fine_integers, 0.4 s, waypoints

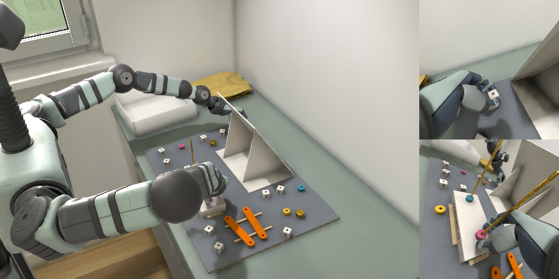R 482 -56 813, -13 20 -97, 76 65 3, 27, tips 13 20 105, 20 60 106, 6 60 106, -9 34 52. L 734 235 785, 13 -51 -85, -97 -24 0, 16, tips 13 -26 104, 20 -55 105, 5 -54 105, -9 -34 54. Base. Camera 187 -862 1629, 29 76 -58, 91 -40 -7
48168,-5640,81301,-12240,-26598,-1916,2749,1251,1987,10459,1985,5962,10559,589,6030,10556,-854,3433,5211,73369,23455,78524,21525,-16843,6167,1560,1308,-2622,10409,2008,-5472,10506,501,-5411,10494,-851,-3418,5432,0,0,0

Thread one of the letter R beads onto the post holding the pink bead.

54946,-7579,82179,-12226,-26600,-1908,3309,1257,1634,10452,1985,6195,10557,600,6281,10556,-854,3433,5512,71118,23250,81225,21157,-17191,6048,60,1491,-4433,9704,1837,-4584,10194,516,-4420,10070,-851,-3418,5232,2,-14,3
